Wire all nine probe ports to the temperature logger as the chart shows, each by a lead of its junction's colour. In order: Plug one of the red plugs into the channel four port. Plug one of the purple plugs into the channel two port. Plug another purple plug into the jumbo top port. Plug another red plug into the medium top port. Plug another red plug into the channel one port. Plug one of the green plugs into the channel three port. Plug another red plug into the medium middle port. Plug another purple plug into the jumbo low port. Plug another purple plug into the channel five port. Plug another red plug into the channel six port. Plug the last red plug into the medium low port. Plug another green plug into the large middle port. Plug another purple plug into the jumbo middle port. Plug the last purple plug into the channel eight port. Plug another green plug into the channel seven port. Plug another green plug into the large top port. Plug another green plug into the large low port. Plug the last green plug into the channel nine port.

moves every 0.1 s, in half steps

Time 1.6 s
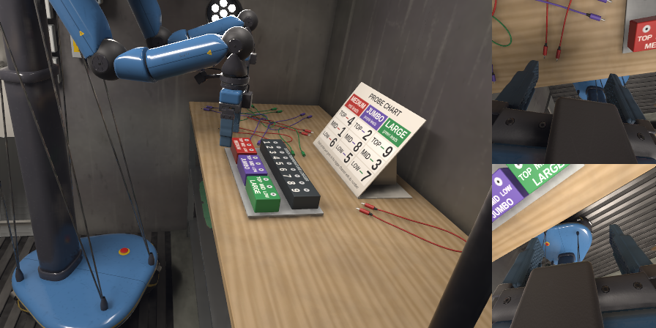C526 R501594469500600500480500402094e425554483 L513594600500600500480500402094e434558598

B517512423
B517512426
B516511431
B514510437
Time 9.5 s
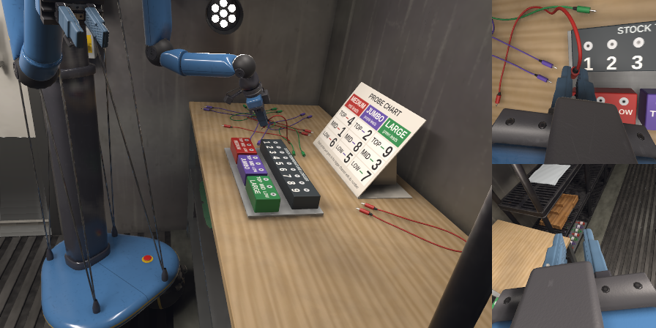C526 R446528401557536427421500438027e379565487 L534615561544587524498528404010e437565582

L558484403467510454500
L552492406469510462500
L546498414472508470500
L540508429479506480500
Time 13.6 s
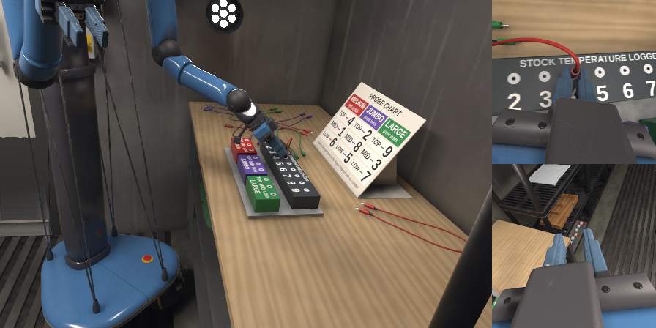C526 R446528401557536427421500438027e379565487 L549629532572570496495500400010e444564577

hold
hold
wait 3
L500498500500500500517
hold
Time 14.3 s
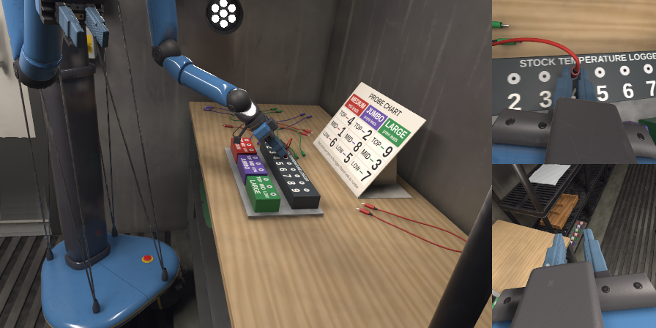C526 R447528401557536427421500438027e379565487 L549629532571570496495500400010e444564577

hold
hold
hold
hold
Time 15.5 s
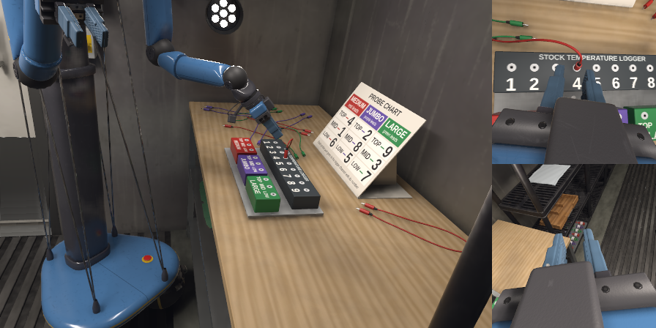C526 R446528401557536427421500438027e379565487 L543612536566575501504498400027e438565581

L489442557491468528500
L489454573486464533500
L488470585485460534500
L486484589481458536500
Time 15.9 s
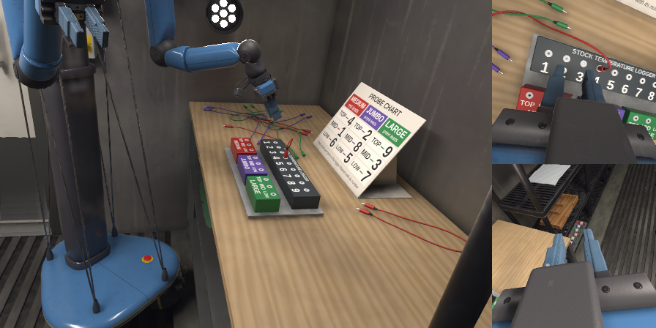C526 R446528401557536427421500438027e379565487 L540603552545589507532491406027e441565580

L487490586480456537500
L487496583480456537500
L487500583477456536500
L488504580474458535500
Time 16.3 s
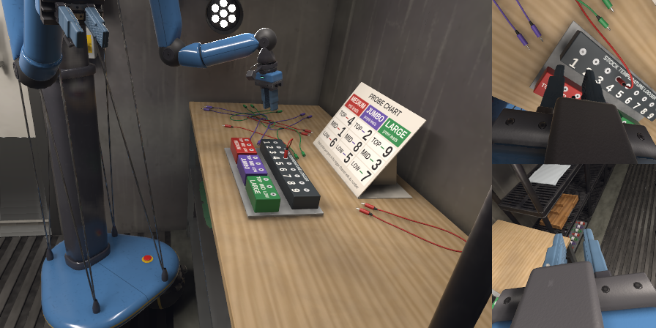C526 R446528401557536427421500438027e379565487 L537603570517599500563489423027e449564581

L489506578471458535500
L488510576468458532500
L489516573467458530500
L490522572467460528500
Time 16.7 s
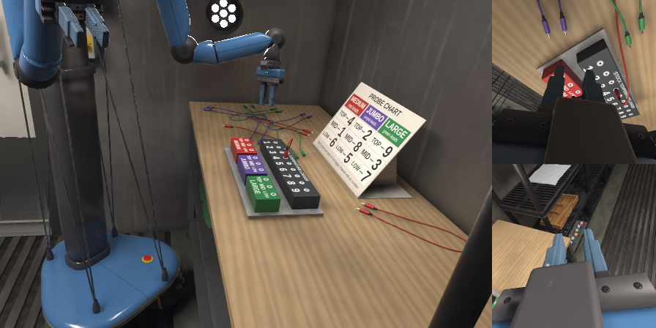C526 R446528401557536427421500438027e379565487 L534606586496597477586492450027e458562586

L493528568465462524500
L494538563463464521500
L495546556466466517500
L496552546469470515500
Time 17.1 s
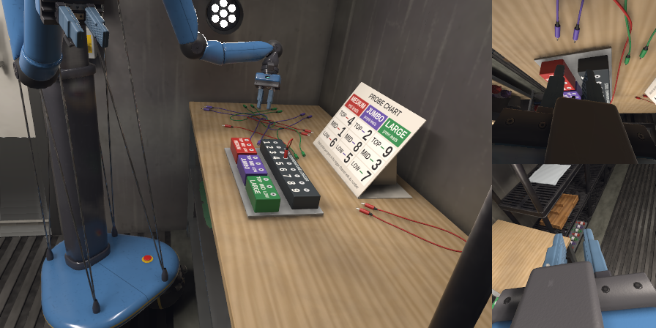C526 R447528401557536427421500438027e379565487 L533615600492586450597496477027e464559596

L497556536472474511500
L498556524476478507500
L496556514481480506500
L498552504484484504500
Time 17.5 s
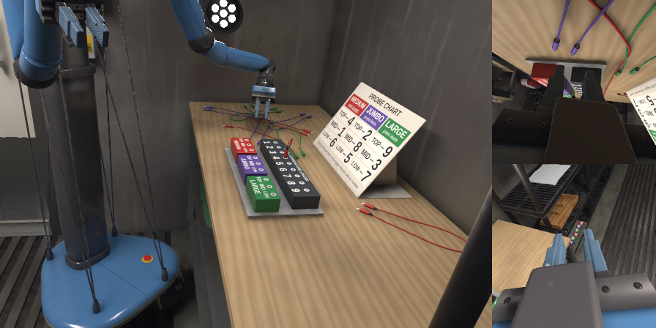C526 R446528401557536427421500438027e379565487 L533627604496575434600500494027e470555604

L498546497488488502500
L498540492491492500500
L497534490496494500500
L498520492498496501500
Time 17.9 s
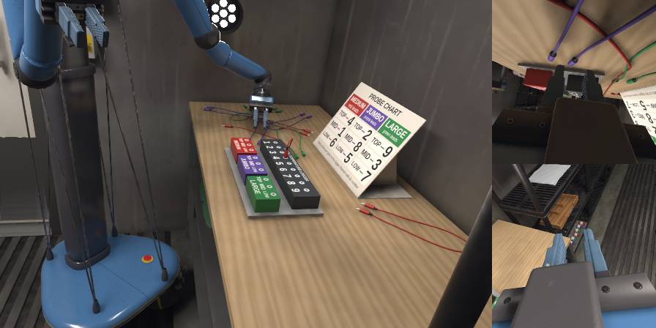C526 R447528401557536427421500438027e379565487 L532636602499571429600501499027e475552608

L498508497
hold
hold
L501500497
L501508474499500498500
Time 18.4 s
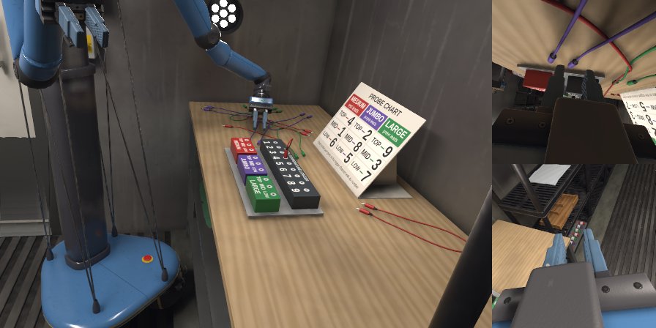C526 R446528401557536427421500438027e379565487 L532636602499571429600501500027e475552608

L501514449
L500520443
L502524451
L501524465
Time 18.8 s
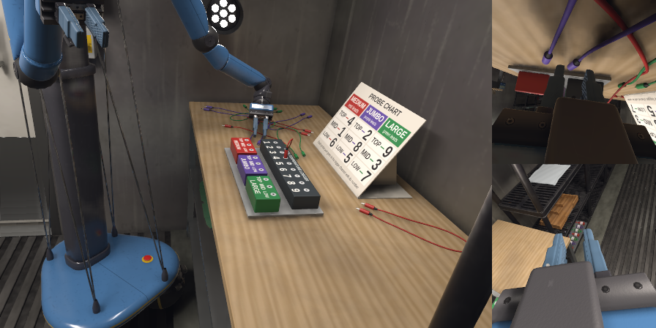C526 R446528401557536427421500438027e379565487 L532641591500570429600500500027e474554603

L500520479
L500514491
L501508497
hold
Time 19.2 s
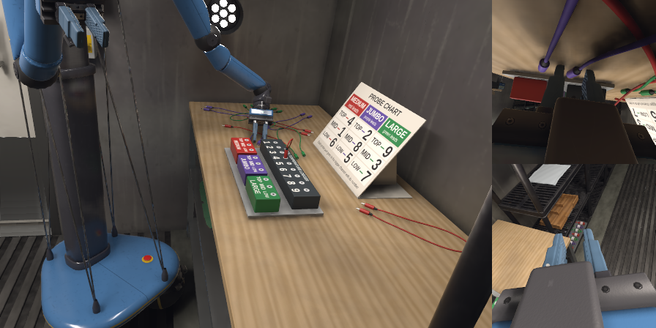C526 R447528401557536427421500438027e379565487 L532644588500570429600500500027e476553603

hold
hold
L500500500502500499473
hold
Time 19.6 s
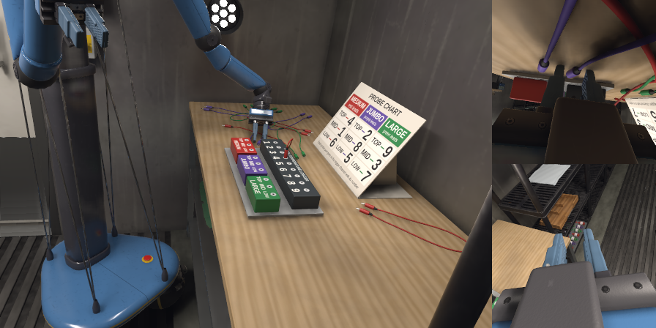C526 R446528401557536427421500438027e379565487 L532644588500570429600500500028e476553603

hold
hold
hold
hold
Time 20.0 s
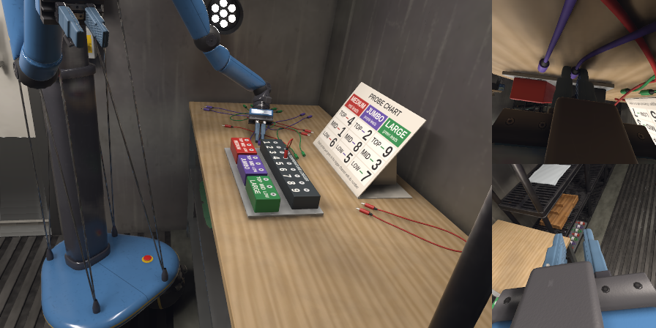C526 R446528401557536427421500438027e379565487 L532644588500571429600500500010e475553603

hold
hold
L500486500
L500470500
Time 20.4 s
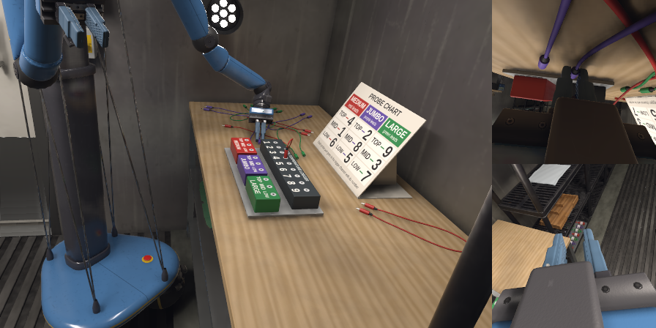C526 R447528401557536427421500438027e379565487 L533642588500571430600500500010e474554602

L499460498502502499500
L499454498506506499500
L499450498512510498500
L499444498519514496500
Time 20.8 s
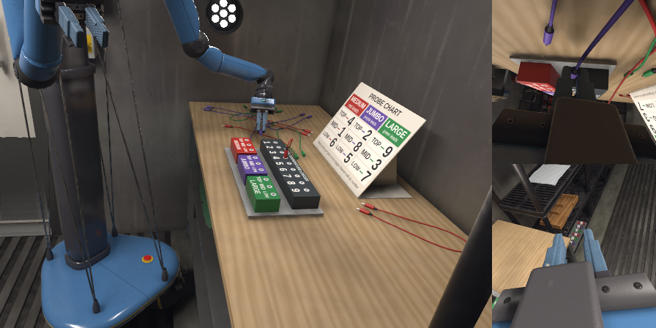C526 R446528401557536427421500438027e379565487 L532631588498576435600498494010e466558597

L498440497524520493500
L500436496527524491500
L502432495533528488500
L502430492535532485500
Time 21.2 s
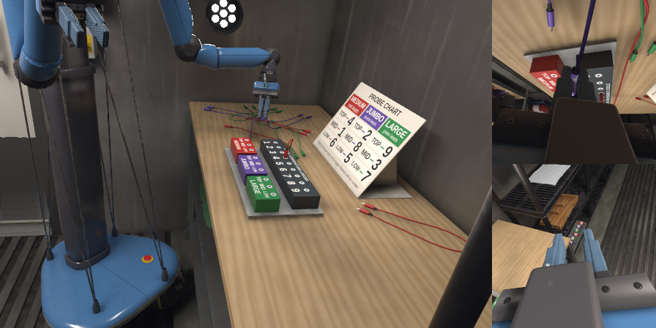C526 R447528401557536427421500438027e379565487 L533619587494588452597494477010e460561591

L505430488538534481500
L507430484539536480500
L510432476539536476500
L514438467540538473500
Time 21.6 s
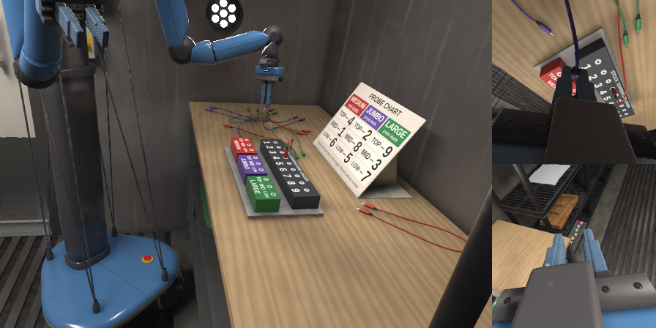C526 R447528401557536427421500438027e379565487 L534602583503599485584489446010e456563586

L517446456540538468500
L521456447537538468500
L523470439534538467500
L523484432533538465500
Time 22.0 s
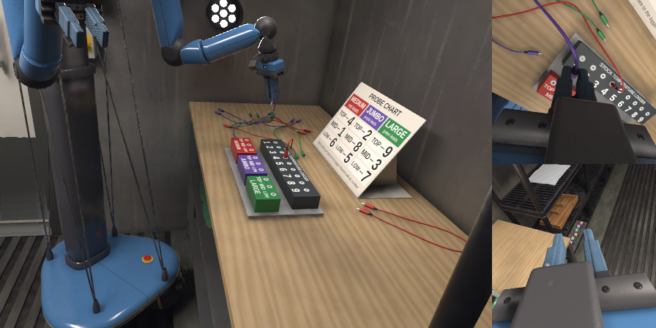C526 R446528401557536427421500438027e379565487 L539593570527596509561490422010e450564581

L524502429530538464500
L524518429528538464500
L521538440523534464500
L517554453521532468500
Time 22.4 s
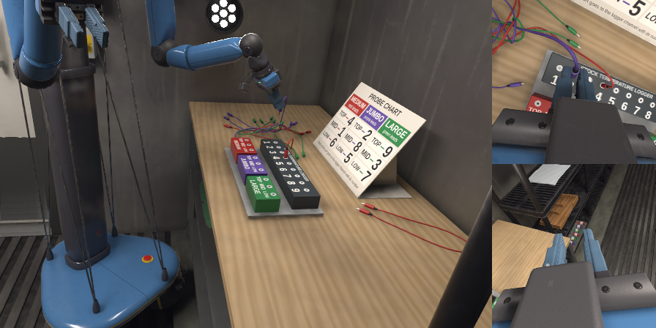C526 R446528401557537427421500438027e379565487 L544597557551584516539494408010e442565580

L513564470518528471500
L508566482513524474500
L504562491508516482500
L501556497504510491500
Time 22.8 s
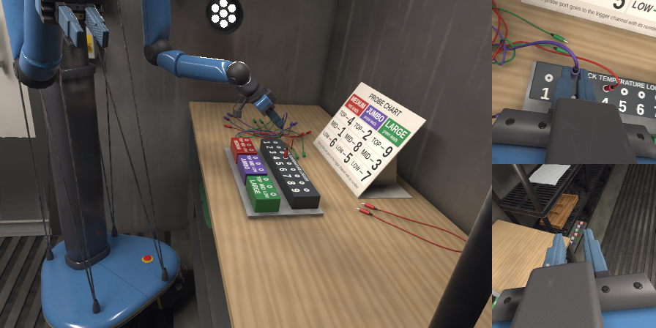C526 R446528401557536427421500438027e379565487 L546612552570570514520500402010e436565583

L500546500
L498536501
L500520500500500500500
hold
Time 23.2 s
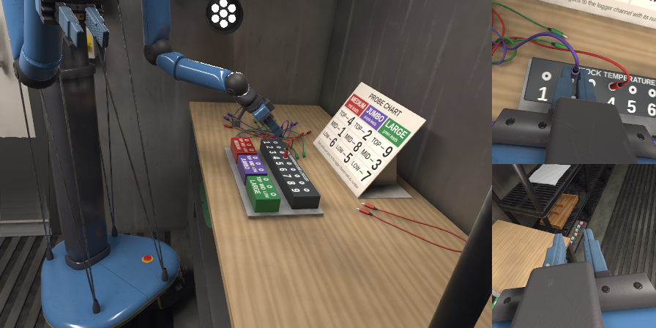C526 R447528401557536427421500438027e379565487 L546619552570570513519500402010e436565583

L499500503
hold
hold
hold
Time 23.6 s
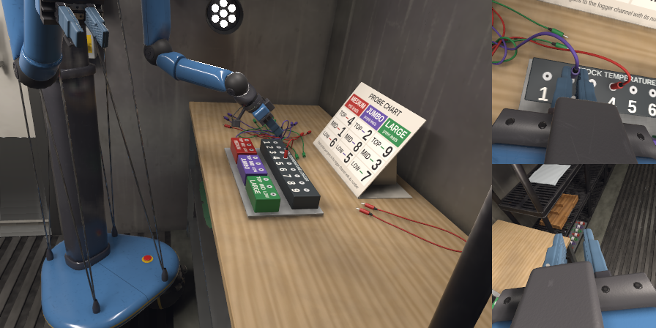C526 R446528401557536427421500438027e379565487 L546618552570570513519500402010e436565583

hold
L500510500
L500518500
L500520500
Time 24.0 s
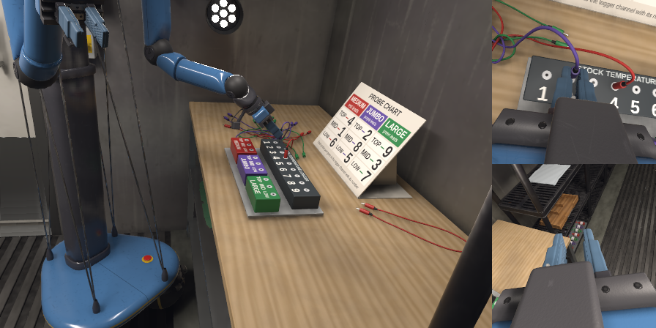C526 R446528401557536427421500438027e379565487 L546621552570570513519500402010e436565583

L500520500
L500518500
L500516500
L500512500
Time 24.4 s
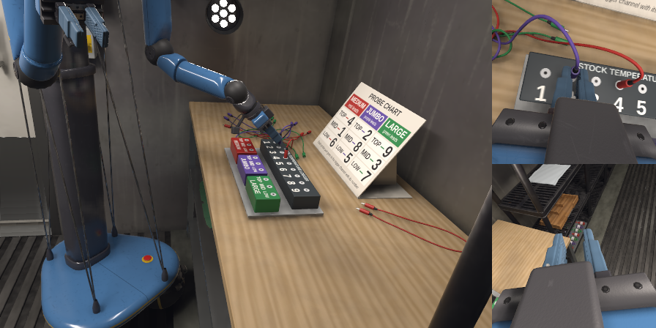C526 R446528401557536427421500438027e379565487 L546625552570570513519500402010e437565582

L500510500
hold
hold
hold
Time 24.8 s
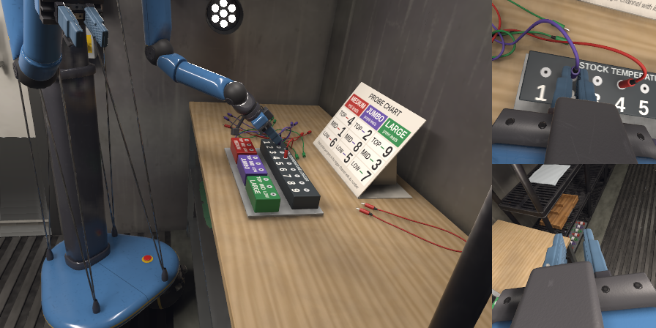C526 R446528401557536427421500438027e379565487 L546626552570570514519500402010e437565582

hold
L500510500
L497518502
L493526504502500503500
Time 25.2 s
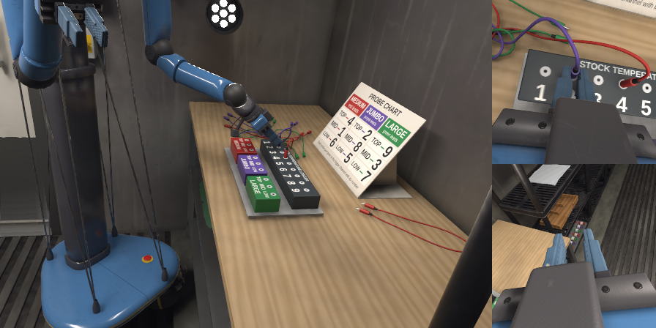C526 R446528401557536427421500438027e379565487 L546627552571569513519500402010e437565582

L490530506502500508500
L488532507501500511500
L489530509
hold
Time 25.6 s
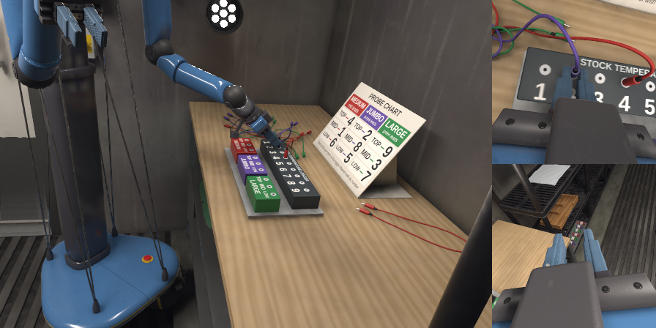C526 R446528401557536427421500438027e379565487 L545629552571569514518501402010e437565582

L491524508
L496514505498498505500
L501506502498498501500
L502502499
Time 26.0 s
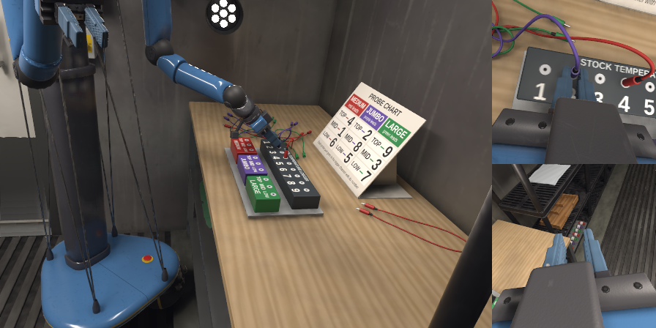C526 R446528401557536427421500438027e379565487 L545629552571569514519500402010e437565582

hold
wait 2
L501502502500500500517
hold
hold
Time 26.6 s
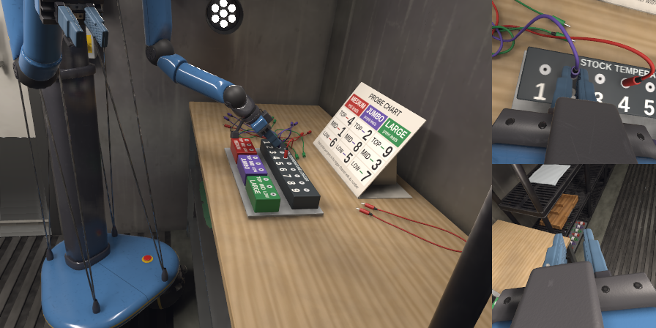C526 R446528401557536427421500438027e379565487 L545629552570570514519501402010e437565582

hold
hold
L500500500
hold
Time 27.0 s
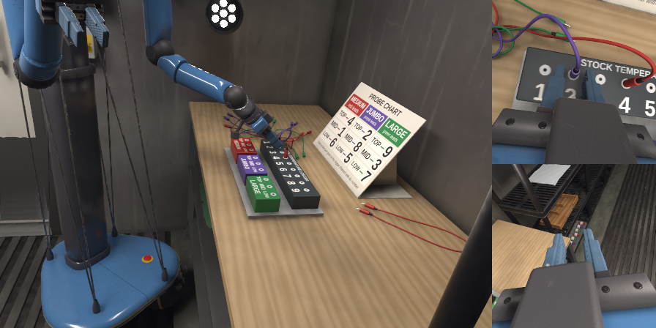C526 R447528401557536427421500438027e379565487 L546629552570570514519500402027e438565582

L486486496
L471470493
L473456497498500501500
L482446501498498501500
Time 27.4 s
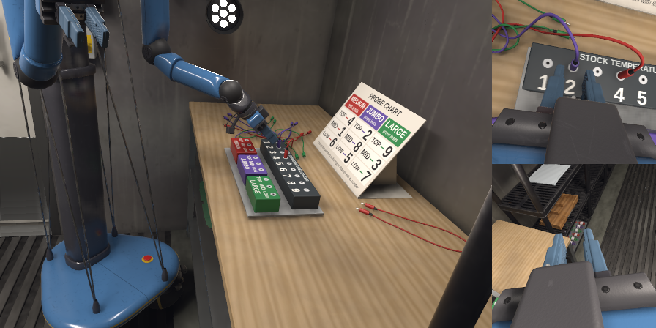C526 R447528401557536427421500438027e379565487 L541623551570570513519500402027e433565584

L486440508493488508500
L482438513487476517500
L476438523482466524500
L469444534476460527500
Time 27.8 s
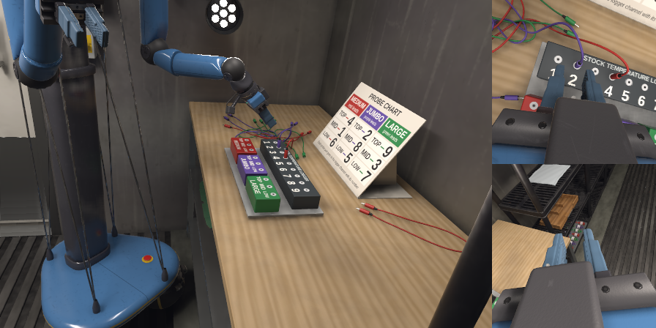C526 R446528401557536427421500438027e379565487 L538611553562577516531495405027e433565584

L463458544473458529500
L459472553471456530500
L456484557468454529500
L457490554465454527500
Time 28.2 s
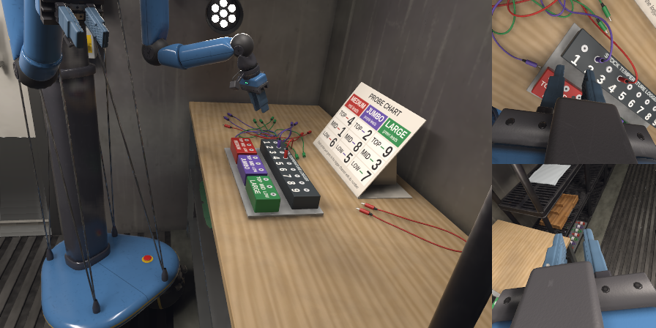C526 R446528401557536427421500438027e379565487 L529603563538591514561487422027e434565584

L458496551464454525500
L460500550464454525500
L463504548463454523500
L466508545461456520500
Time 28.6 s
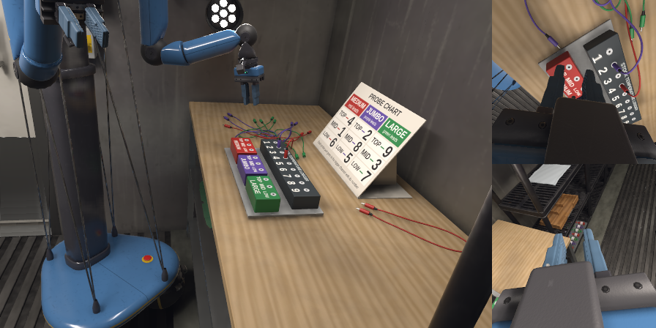C526 R446528401557536427421500438027e379565487 L519602576516599494589483457027e433565583

L465512543460458518500
L466516542461458515500
L472522539459458512500
L474528535459460509500
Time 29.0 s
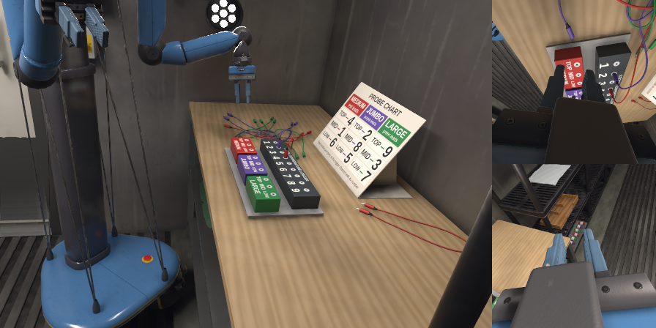C526 R446528401557536427421500438027e379565487 L513605584511595470598485489027e430565582

L476536534460460507500
L479542532458460503500
L485550527459462500500
L491556521460464498500
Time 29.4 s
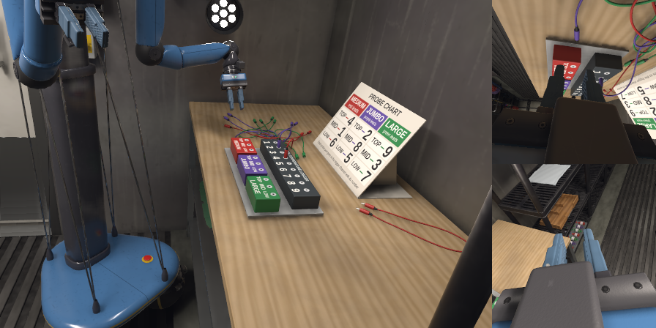C526 R446528401557536427421500438027e379565487 L508615592522579443596492527027e429565580

L497560515465468495500
L503560510470472496500
L505556502476478495500
L507548496483482494500
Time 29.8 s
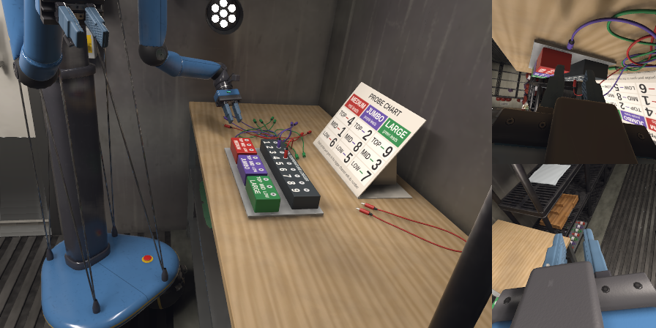C526 R446528401557536427421500438027e379565487 L508628594538562432588498548027e432565581

L509540495489488497500
L509532495495494498500
L504518495
hold
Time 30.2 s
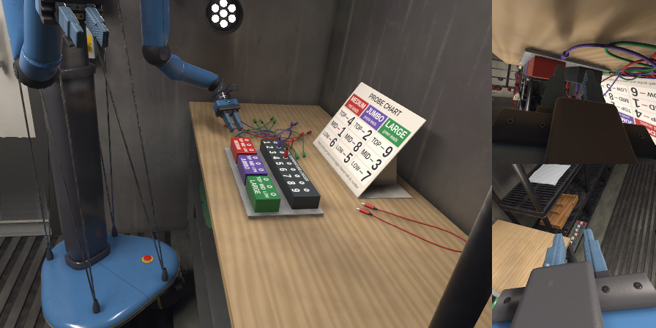C526 R446528401557536427421500438027e379565487 L510635593544557430585500553027e434565583

L500500500
hold
L501500497500502500500
L508506473500520500500
L515514441500544500500
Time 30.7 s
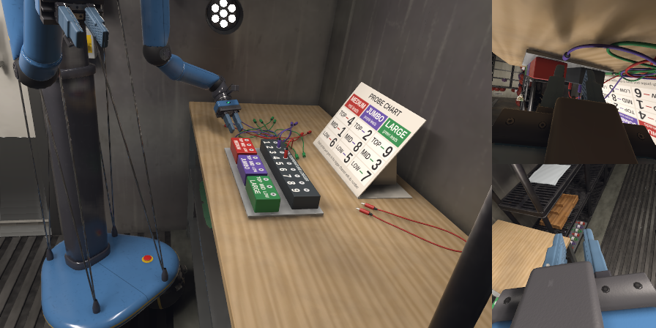C526 R446528401557536427421500438027e379565487 L510636590539557428588499547027e436565585

L518520435498550501500
L518524442499542503500
L513524458501526502500
L508522473500512500500
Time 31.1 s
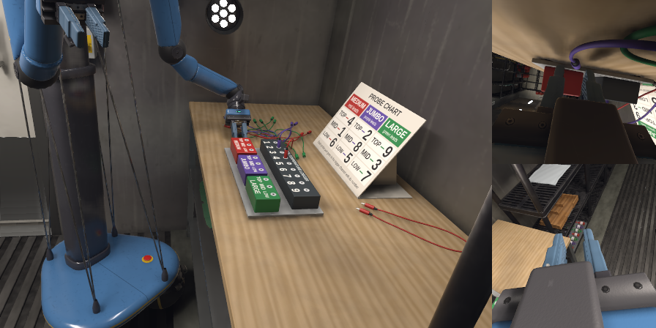C526 R447528401557537427421500438027e379565487 L514640579516557420598501520027e447564591

L504516486499506498500
L500508496500502500473
L500502500
hold
